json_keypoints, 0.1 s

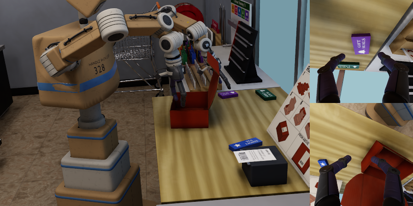R 466 -148 149, 6 9 -99, -58 81 4, 50, tips 0 -34 146, 0 32 146. L 583 323 69, 39 23 -89, -52 85 -1, 84, tips 0 51 146, 0 -50 147. Base. Camera 807 -1560 669, -28 90 -34, 96 27 -7
{"right": {"points": [458.3, -158.8, 268.2, 486.0, -176.2, 147.6, 445.6, -119.4, 150.2], "thumb": [0.0, -33.9, 145.9], "index": [0.0, 32.5, 146.3]}, "left": {"points": [536.5, 296.0, 175.6, 556.2, 367.8, 68.1, 610.1, 279.1, 68.9], "thumb": [0.0, 50.5, 146.0], "index": [0.0, -49.8, 146.7]}, "base": [0.0, 0.0, 0.000]}

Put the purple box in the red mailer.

{"right": {"points": [458.2, -158.8, 268.1, 486.0, -176.3, 147.5, 445.5, -119.3, 150.2], "thumb": [0.0, -33.7, 145.8], "index": [0.0, 32.8, 146.1]}, "left": {"points": [541.7, 298.9, 162.0, 564.1, 366.1, 54.6, 612.4, 286.7, 55.2], "thumb": [0.0, 44.5, 146.0], "index": [0.0, -44.8, 146.7]}}
